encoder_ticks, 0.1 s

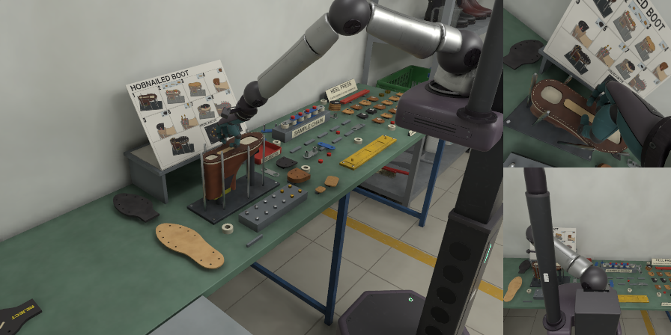R joints -55 72 -29 72 -6 14 58, 607 360 215, 0 0 -100, 100 -1 0, 11, tips 18 28 107, 18 63 108, 6 45 63, -10 42 56, -22 42 51. Torso joints 940. Base. Camera -313 1218 846, 60 -63 -49, -73 -69 0
1419,2862,1723,2866,1979,2209,2704,11,18,28,107,18,63,108,6,45,63,-10,42,56,-22,42,51,940,0,0,2048

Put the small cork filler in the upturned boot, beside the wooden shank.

1421,2784,1731,2897,1969,2246,2673,10,18,29,107,17,64,108,6,44,68,-10,40,62,-22,41,55,940,0,0,2048
